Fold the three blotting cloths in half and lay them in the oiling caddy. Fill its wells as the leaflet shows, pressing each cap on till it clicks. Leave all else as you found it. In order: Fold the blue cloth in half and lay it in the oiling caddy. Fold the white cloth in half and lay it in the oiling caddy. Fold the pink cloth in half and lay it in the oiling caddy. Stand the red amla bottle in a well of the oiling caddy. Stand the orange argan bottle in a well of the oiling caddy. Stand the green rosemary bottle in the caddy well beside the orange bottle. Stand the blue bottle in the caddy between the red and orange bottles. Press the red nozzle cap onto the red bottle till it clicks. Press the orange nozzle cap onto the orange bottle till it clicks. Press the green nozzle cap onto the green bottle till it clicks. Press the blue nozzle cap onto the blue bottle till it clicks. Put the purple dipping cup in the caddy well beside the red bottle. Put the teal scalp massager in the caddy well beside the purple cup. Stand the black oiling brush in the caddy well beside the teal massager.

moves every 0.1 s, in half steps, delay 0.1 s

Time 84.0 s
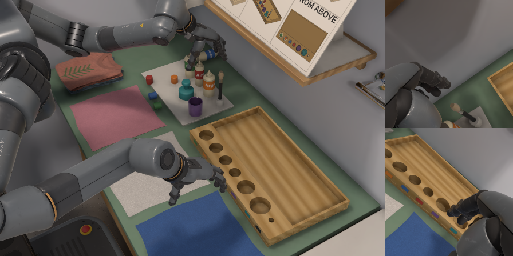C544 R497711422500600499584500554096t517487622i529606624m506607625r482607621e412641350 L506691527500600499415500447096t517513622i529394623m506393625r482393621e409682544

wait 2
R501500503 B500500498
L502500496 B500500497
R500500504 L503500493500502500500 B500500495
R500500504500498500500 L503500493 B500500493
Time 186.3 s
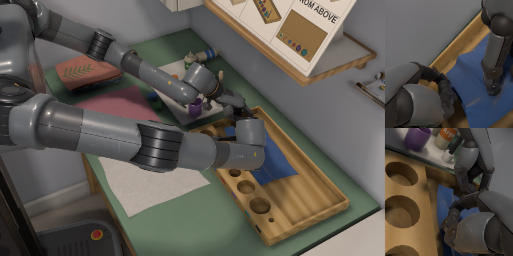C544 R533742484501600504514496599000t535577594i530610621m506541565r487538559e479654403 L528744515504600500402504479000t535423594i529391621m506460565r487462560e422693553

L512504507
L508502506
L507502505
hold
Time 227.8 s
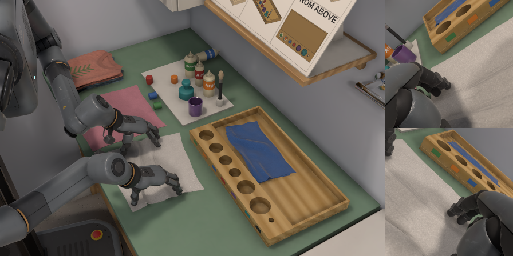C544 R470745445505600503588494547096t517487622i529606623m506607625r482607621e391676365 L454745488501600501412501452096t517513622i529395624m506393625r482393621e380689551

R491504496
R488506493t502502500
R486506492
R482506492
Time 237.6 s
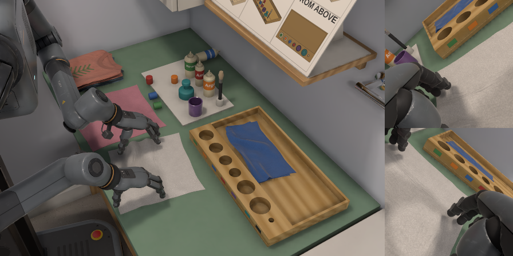C544 R458741440505600503589494544096t517488622i529606623m506607625r482607621e379670362 L454741488501600500410501455096t517513622i529395624m506393625r482393621e380688552

R513498505499504502500t500508502i499492502m500496500r501494500 L502498501500504500500t500491502i499505501m500505500r500505500
R526496511498510504500 L506496502500510500500
R533496514498512504500m500496500r501494500 L507498505500512500500m500505500r500505500
R534498516498510504500m500496500r500496500 L507498505500510500500i500501499m500505500r500505500
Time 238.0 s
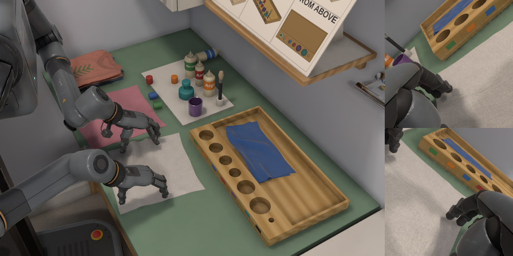C544 R462740442503600502592496540091t517494623i528599625m506603625r482602621e381672363 L455740489501600501408501460089t517506624i528403626m506397625r482397621e381687553

R533498516497508503500m500496500r500497500 L505500504500508500500t500496501i500496499m500501500
R530500512497508501500t500503500i500499500m500501500 L506500502500508500500t500489502i501500500m500502501
R526504511t500508501i500496501m500500501 L506502502t500501500i500497498m500502500
R524506510t499501500i500499500m500499500 L506504502t500497500i500498499
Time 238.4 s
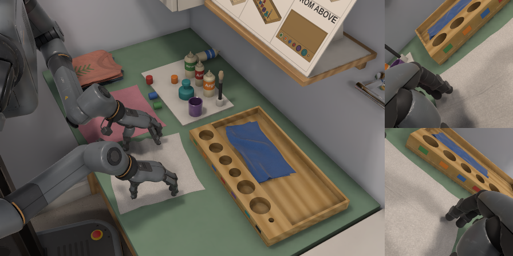C544 R469740445501600500594499534086t517497624i528598625m506601625r483599621e387678368 L456740490501600501406501466080t517499625i528404627m506400625r483402621e381686556

R522506509t499497500i500501500m500497500 L504506502t500491500i500501500m500504500
R518506508 L504508502t500481501i500504501m500505500
R515504506 L501506503t500507499i500496498m500499500
R509504504 L501504503i501491497m500498500
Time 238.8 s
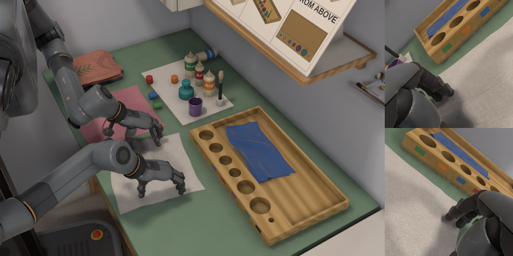C544 R474742447502600500594498534087t516495624i528598625m506599625r483599621e391681371 L457742490501600501406501466065t517488625i527409628m506405625r483402621e382686556

Li501491497
hold
R500500500
hold
hold
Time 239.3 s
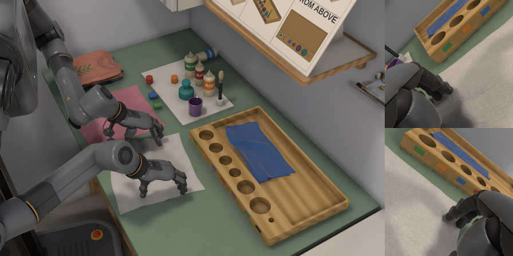C544 R474742447502600500594498534087t516495624i528598625m506599625r483599621e392682372 L457742490501600501406501466085t517504624i528404627m506402625r483402621e382686556

R498500499
R496502498 L500502500e507498503
R496504498 L502502501501500498500
R496504498 L502504501
R496506498 L502506501
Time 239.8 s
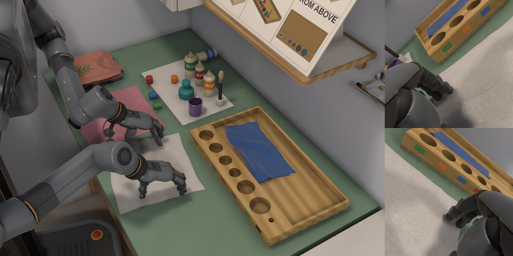C544 R474743447502600500594498534087t516495624i528598625m506599625r483599621e391682372 L458742490502600501406502466085t517505624i528404627m506402625r483402621e383685556

R496508500 L502506501
R496508500 L502506501
R498508499 L500508500
R500506500 L500508500
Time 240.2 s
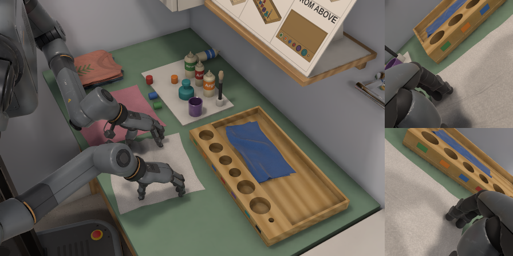C544 R473744446502600500594498534087t516495624i528598625m506599625r483599621e390682372 L458744490502600501406502466085t517505624i528404627m506402625r483402621e383686556

R500506500m500501500r500498500e506498496 L500506500
R500506500t501506501i500497500m500499499r500495500
R500506500t501512502i500494501m500497500 L500508500t500498501r500503500
Rt501515502i500493501m500496500 Lt500492502i500498500m500502500r500504500
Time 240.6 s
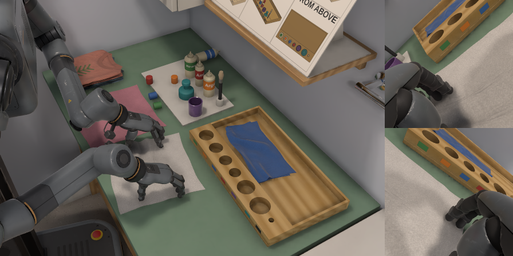C544 R473745446502600500594498534087t516495624i528597625m506599625r483597621e391682371 L458744490502600501406502466085t517505624i528404627m506402625r483402621e383686556

Rt501513502r500498500 Lt501486502i500501500m500504500
Rt501509501i500499500m500497500 Lt501481501i500505501m500505500
Rt501506500m500498500 Lt501481501m500504500
Rt501503500i500503499m500499500 Lt501483501r500501500
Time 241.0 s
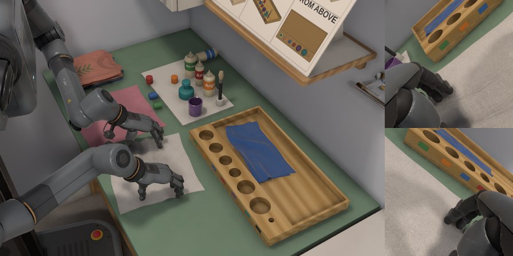C544 R473745446501600500594499534078t516500625i528591626m506597625r483593621e391682371 L458744490501600500406501466080t516501625i528405627m506406625r483405621e383686556

Rt501502500r500499500 Lt501490500i500502500r500502500
Rt500503500m500499500r500498500 Lt501493500i500500499
Rt501516501i500494501m500495500 Lt502480500i500507500m500504500
R503508499t501530499i499485501m500491500 Lt503465496i499517500m500509499r500502500
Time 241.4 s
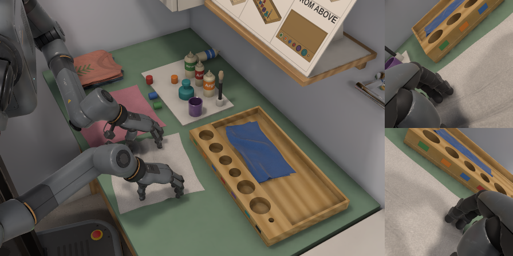C544 R473745446502600500594499534080t516498624i528594625m506596624r483592621e391682371 L458744490501600500406501466074t516498624i528406627m506408625r483407621e383686556

Rt502541496i498479500m500488500r500499500 Lt503462495i499518500m500510499
R504508500t503540496i499483499m500489500r500498500 L504510506t503464494i499515499m500509499r500504500
Rt504536492i499485497m500489499r501494500 Lt503472490i499519495m500515498r501508500
Rt504534488i499481494m500481497r501489500 Lt502480491i498524493m500521497r501513500
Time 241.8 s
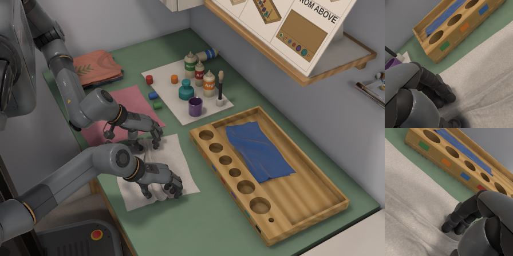C544 R472745446501600500594499534044t516520624i526575626m506585624r483590621e391682371 L458744490502600500406502466029t518464621i526421627m506418624r483409621e383686556

Rt502516494i499485496m500482498r501485500 Lt501494497i499517495m500516498r501516500
Rt499498501i500494499m500487499r502483500 Lt499507504i500506499m500508500r502518500
Rt498488505i500501501m500495501r501484500 Lt498513506i500499501m500502501r501515500
Rt498487505i500502501m500497501r501488500 Lt498513506i500498502m500500502r501511500
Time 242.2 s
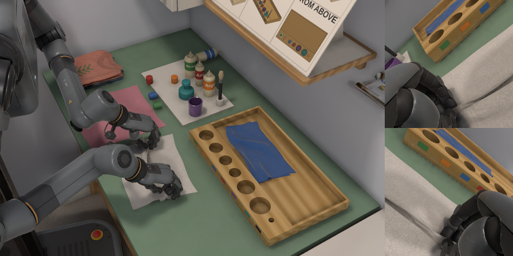C544 R474745447502600500594498534003t519546617i525562622m506569623r485575621e391682371 L459745491502600501406503466000t519452616i525436622m506436622r485426621e383686556

Rt499490504i500503502m500498501 Lt499510503i500498501
Rt499492503i500503502r500496500 Lt499507502i500498501r500503500
Lt500505502m500500501r500502500
Ri500501500r500498500 Lt500505502i500497501
Rm500498500r500498500 Lt500506502
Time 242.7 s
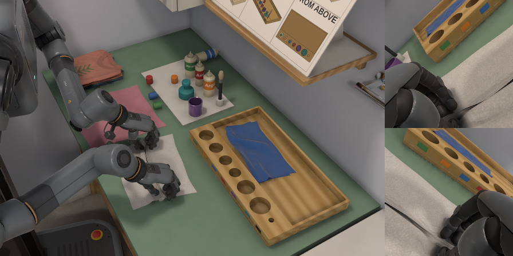C544 R474745447502600500594498534014t517536621i525564624m506568624r486562621e391682371 L458745490503600501406503466011t517463621i525435624m506437624r486438621e382686556

Rt500494502i500501500 Lr500501500
hold
Lt499506502
hold
Lt499505501
Rt500505499i500494499m500496500 Lt500495498i500504499m500503499r500501500
Rt502517494i499487496m500492498 Lt502483494i499511497m500507498
Rt504528487i498481493m500488496r500499500 Lt504472487i499518494m500510496
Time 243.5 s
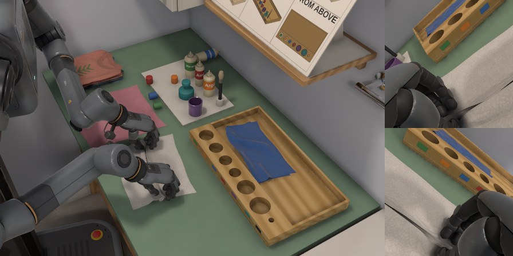C544 R474745447502600500594498534011t517536622i525562624m506566624r486561621e391682371 L458745490502600501406503466009t517462621i525435624m506438624r486439621e383686556

Rt503526487i499484494m500488496r500498500
Rr500497500 Lt503480490i499515495m500508497r500502500
Ri499485494m500493498r500497500 Li499516495m500509497
Rt503522489i499484494m500492498r500497500 Lr500502500
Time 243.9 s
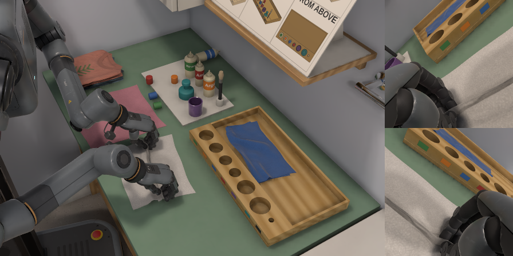C544 R473745447502600500594498534000t518544620i525558623m506559623r486558621e391682371 L458745490503600501406503466000t519453619i525438623m506440623r486441621e383686556

Rt504523488i499483493 Lt503480489i499517494m500511496r500502500
Rm500491497r500498500 Lt503479488i499518493r500503500
Rt504524488i499482493r500498500
Lt503478488m500511495
hold
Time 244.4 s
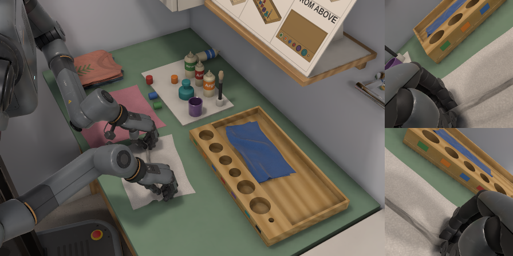C544 R473745447502600500594498534000t518544620i525558623m506558623r487555621e391682371 L458744490503600501406503466000t518453619i525439624m506441624r487444621e383686556

Rt504525486i498481492m500490496r500499500
Rr500499500 Lm500512495
hold
Rt504526486
hold
R498502499r500499500 L498504499
R498498499i498480492m500490496 L498498499
R501490498 L496490500499502502500i498518493
R501480498500502500500m500490496 L497482501500502500500r500501500
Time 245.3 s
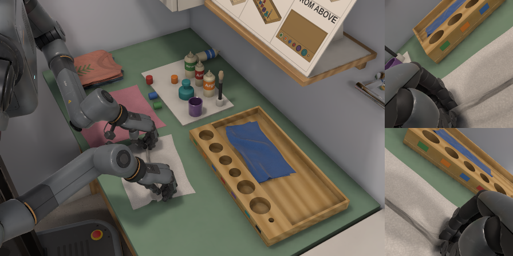C544 R473745447502600500594498534000t517544620i524558624m506558624r487553621e391682371 L458744490502600501406502466000t519453619i525439624m506441624r487444621e383686556

R500474500t505526486i498480491r500499500 L500476500
R502470501500502500500t505527486m500490496 L500472500500502500500t503477488i498519493
R503468499501502498500 L498468499
R504466502501502498500 L498468499501502498500
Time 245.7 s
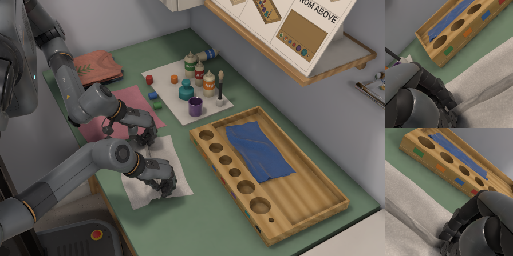C544 R473739446502600500594498533000t517544620i524557624m506557624r487552621e391681371 L458739490502600501406502467000t519453619i525439624m506442624r487445621e382685557

R502468501501500498500t505527485i498479490m500489495r500499500 L500468500i498520492m500512495r500501500e507496505
R503468499 L500468500503498497500t503476487e509496504
R503468499502498496500 L501468498
R504468500 L501468498502498496500m500513494r500501500
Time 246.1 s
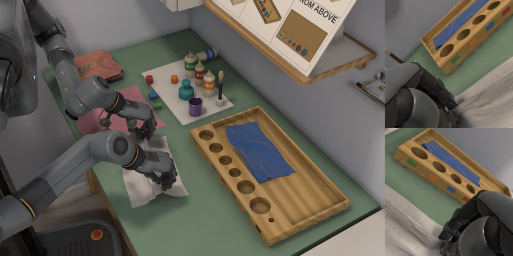C544 R474732447503600501595497532000t517544621i524558625m506557624r487552621e391680369 L458732490504600502406504468000t519453620i525439624m506442625r487446621e383684558

R504468500502498496500 L501466498502498496500
R504468500502498496500 L501468498502498496500
R504470500502498496500 L501470498502498496500t503475486i498521491
R506470500502498496500 L501470498502498496500
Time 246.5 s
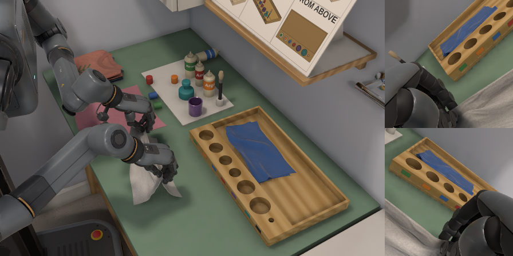C544 R475725447506600503594493534000t517544621i524558625m506557624r487551621e391679368 L458725490507600503406507466000t519453620i525439625m506442625r487447621e384685557

R509470499502498494500 L503470497502496494500
R510472498502496494500 L505472498502496494500
R512472498503496493500 L508472497503496493500e515500495
R516472498503498493500 L511472494503498493500e519500495
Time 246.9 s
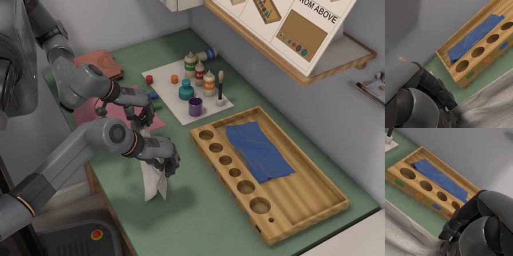C544 R477718447510599504593489536000t517544621i524558625m506557624r487551621e392678366 L459718490510599504407511464000t518453620i525439625m506442625r487447621e385685556

R519474497503498493500 L513474495503498493500
R519474495503496493500 L515474495503496493500
R518478494502496494500 L516478493502496494500
R517482496502498494500 L513482495502498494500
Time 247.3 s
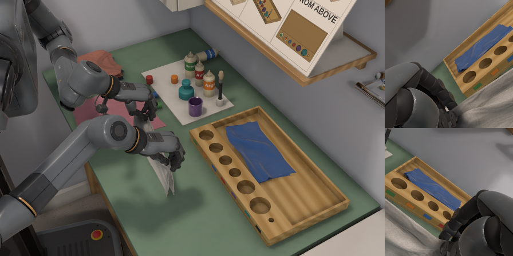C544 R481712446516599507591483538000t517544621i524558624m506557624r487551621e394677364 L462712489516598507409517462000t518453620i525439625m506442625r487447621e388686554

R514486497 L510486496
R510490498502498496500 L508490497501498498500
R504494500 L503494499501498498500
L500498500
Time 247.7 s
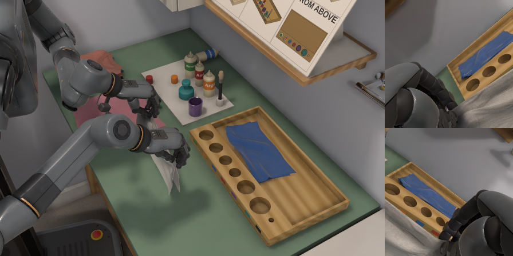C544 R484709445518598508590480539000t517544621i524558624m506557624r487551621e395676363 L464709487518598508410520461000t518453620i525439625m506442625r487447621e391686552

hold
hold
hold
hold
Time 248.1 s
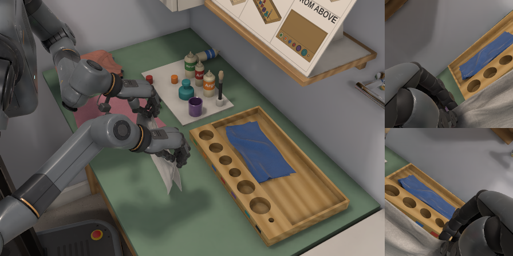C544 R484709445519598509590479539000t517544621i524558625m506557624r487551621e395676363 L464708487519598508410521461000t518453620i525439625m506442625r487447621e391686552

hold
hold
hold
hold
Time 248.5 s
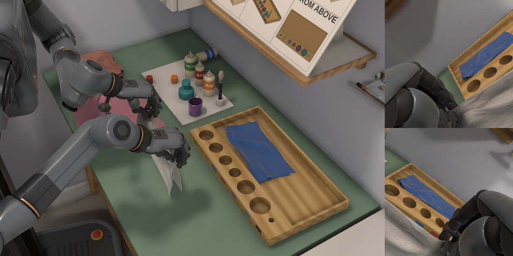C544 R484709445519598509590479539000t517544621i524558624m506557624r487551621e395676363 L464708487519598508410521461000t518453620i525439625m506442625r487447621e391686552

hold
hold
hold
R508498501 L508498501
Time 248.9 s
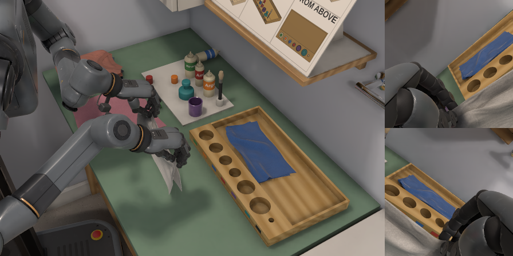C544 R484709445519598509590479539000t517544621i524558624m506557624r487551621e395676363 L464709487519598508410521461000t518453620i525439625m506442625r487447621e391686552

R518496503501500498500e520502499 L516496502501500498500
R528494505502500496500 L526494504502500496500
R537492504502500496500 L535492504502500494500
R545490506502500494500 L545488506502500494500e529492499
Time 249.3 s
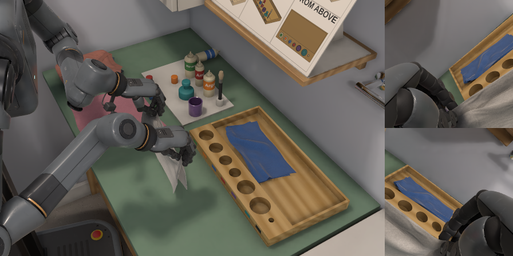C544 R489708446520597509589478539000t517544621i524558624m506557624r487551621e399676363 L469708488521597509411523461000t518453620i525439625m506442625r487447621e393686552

R553490509503498493500 L553488509503498493500e533490498
R556490510503498493500 L555490508503498493500e532490496
R556490510503500493500 L555490508503498493500e530490495
R556492510503500493500 L553490507503500493500
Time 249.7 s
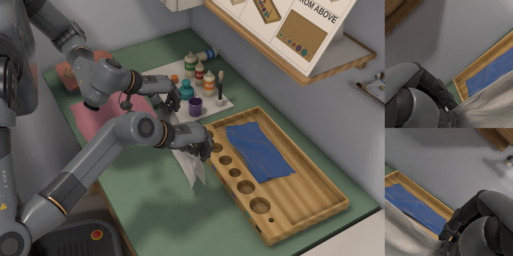C544 R501705448525596512588472539000t516544621i524558624m506557624r487551621e407678366 L481705490525596512412528461000t519453620i525439625m506442625r487447621e400684551

R555492508503498493500 L553492509503500493500
R555492508503498493500 L554492509503498493500
R556494510504500491500 L555494508503498493500
R556498510504500491500 L553496507503500493500
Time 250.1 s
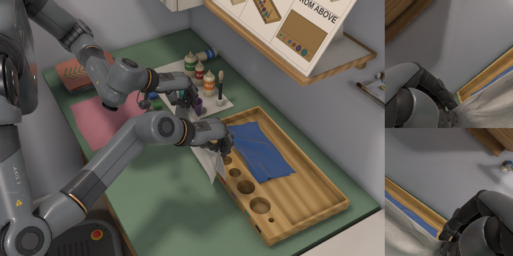C544 R513704450530594514586467539000t516544621i524558624m506557624r487551621e416680369 L493703491530594515414533461000t519453620i525439625m506442625r487447621e406682549

R554498509503498493500t505527485 L553498509503500493500e529486499
R554498509503498493500 L554498509501498492500e529484497
R557500508503500493500 L554498509501498492500
R557502508506500492500 L553500507504500491500
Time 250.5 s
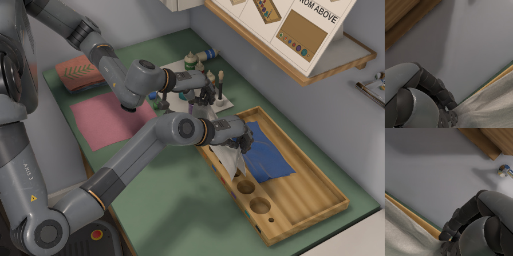C544 R526703452535592516584461539000t516544621i524558624m506557624r487551621e423681373 L505703493535592517417539461000t519453620i525439625m506442625r487447621e412679547

R557502508504498491500 L554500509504500491500
R556502510503498493500 L554500509503500493500
R556502510503500493500 L554500509503498493500
R555502508504500491500 L554502509504498491500
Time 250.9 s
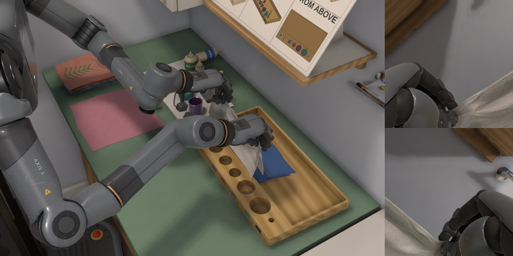C544 R538704454539590519581456539000t516544621i524558624m506557624r487551621e431681379 L516703495540590519419544461000t519453620i525439625m506443625r487447621e418677544

R555502508504498491500 L553502507504500491500e529482488
R555502508504498491500 L553502509503500493500e529480488
R556502510504500491500 L553502509503500493500e527482483
R556502510505500493500 L553502509504498491500e526484478
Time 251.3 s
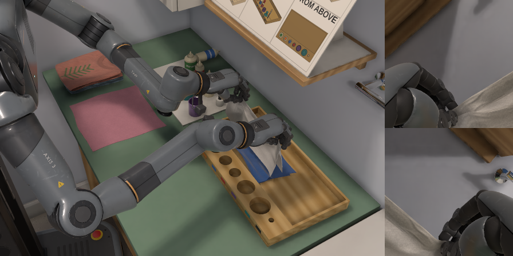C544 R552704456545586522577449538000t516544621i524558624m506557624r487551621e438681385 L530704497545586523422550462000t519452620i525439625m506443625r487447621e424673541

R555504508505498493500 L553502509504498491500
R555506508503498493500 L553504507503500493500
R555508508503500493500 L553508509503500493500
R553514509503500493500 L552514511503500493500
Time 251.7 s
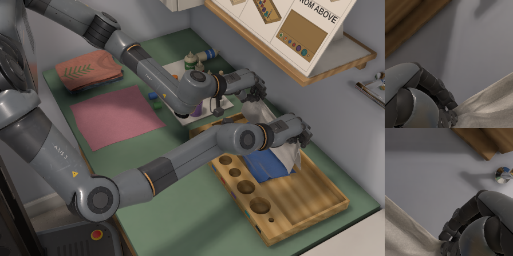C544 R565705458549583525574445537000t516545621i524558624m506557624r487551621e445679392 L543705498550583525426556463000t519452620i525439625m506443625r487447621e430669535

R551518508503500493500 L550518510503500493500
R546516508503500493500 L544516508502500494500r500501500
R539514505502500494500 L537514504502500494500
R527510503502500496500 L526512504
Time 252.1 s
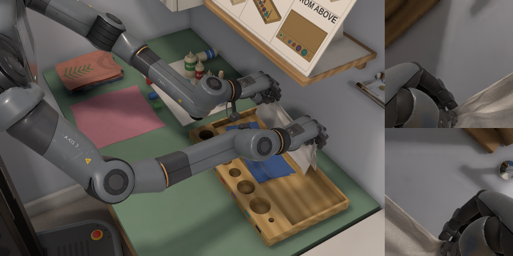C544 R576709460553580527571440536000t516545621i524557624m506557624r487551621e452677402 L554708500553580527428560464000t518452620i525439625m506443625r487447621e435665526

R518506503502500496500 L516508502502500496500
R508502501 L508502501
hold
hold
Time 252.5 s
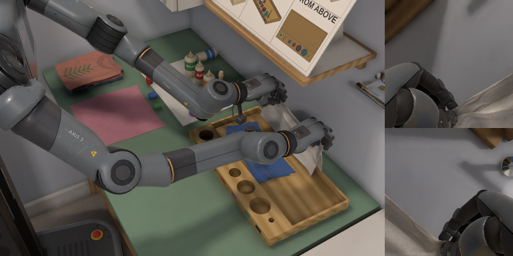C544 R580710461555579528570439536000t516545621i524557624m506557624r487551621e455675407 L557710500555579528430562465000t518452620i525439625m506443625r487448621e437663520

R500500500
hold
hold
hold
